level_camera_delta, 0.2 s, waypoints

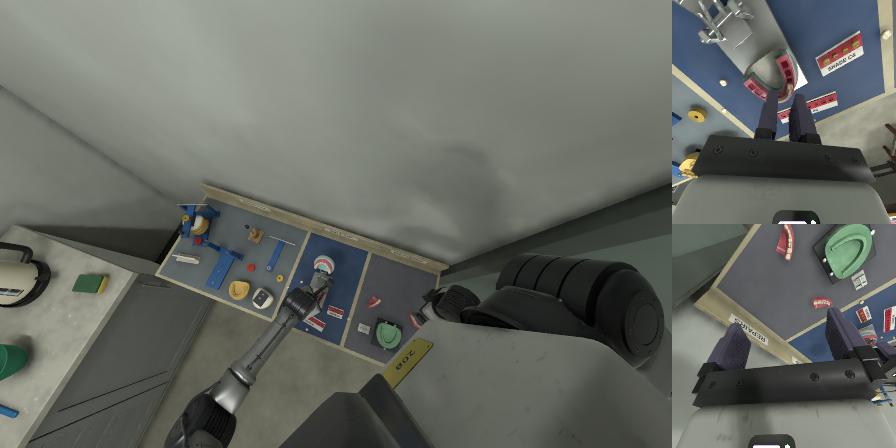R 289 738 7, 0 100 0, -76 0 -65, 94. L -85 879 27, 13 99 8, 47 1 -88, 17. Base. Camera 961, 0 94 35, 100 0 0

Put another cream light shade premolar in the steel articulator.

R500500500 L455515484498536504500 B500500500
